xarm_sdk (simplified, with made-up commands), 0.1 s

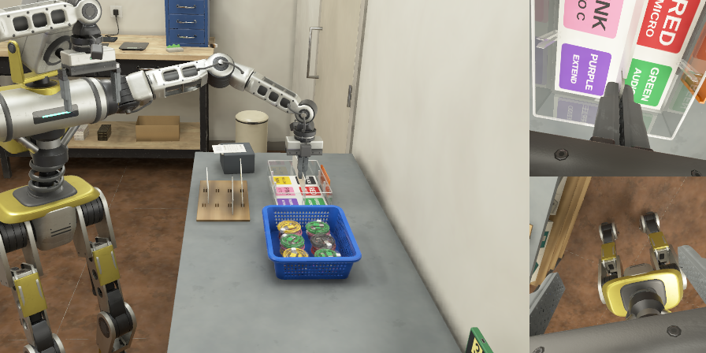R 278 22 419, 0 0 -100, 0 -100 0, 110. L 382 652 95, 0 0 -100, 61 79 0, 1. Base. Camera 1459 -545 805, -66 63 -41, 68 73 4
right.set_servo_cartesian([278.0, 22.3, 419.4, -180.0, 0.0, 0.0])
right.set_gripper_position(850)
left.set_servo_cartesian([382.0, 651.8, 95.3, 179.8, 0.1, 142.6])
left.set_gripper_position(10)
base.move(0.0, 0.0, 0.0)

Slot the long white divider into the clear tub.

right.set_servo_cartesian([278.1, 22.3, 419.4, -180.0, 0.0, 0.0])
left.set_servo_cartesian([381.9, 652.0, 77.1, 179.8, 0.1, 142.6])
left.set_gripper_position(2)
